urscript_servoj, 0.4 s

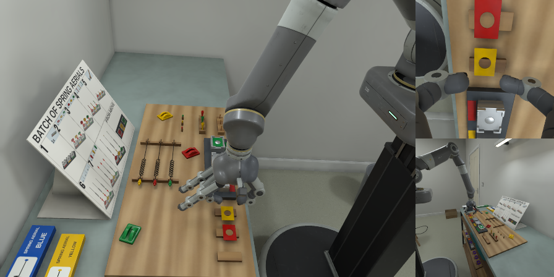R joints -23 51 -11 112 19 22 -9, 527 110 62, 0 -1 -100, 100 -6 0, 37, tips 0 -32 158, 30 124 157, 0 29 160, -30 125 157. Torso joints 916. Base. Camera 686 674 708, -12 -79 -60, -99 9 8
servoj([-0.3956, 0.8840, -0.1841, 1.9570, 0.3245, 0.3911, -0.1644])
rq_move(193)
set_thumb([0.000, -0.032, 0.158])
set_index([0.030, 0.124, 0.157])
set_middle([0.000, 0.029, 0.160])
set_ring([-0.030, 0.125, 0.157])
set_torso([0.916])
set_base([0.000, 0.000, 0.0000])

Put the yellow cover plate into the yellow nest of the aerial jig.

servoj([-0.3683, 0.9464, -0.1491, 1.9262, 0.3441, 0.3440, -0.1700])
set_thumb([0.000, -0.031, 0.158])
set_index([0.030, 0.125, 0.158])
set_ring([-0.030, 0.124, 0.158])
set_base([0.000, 0.000, 0.0003])
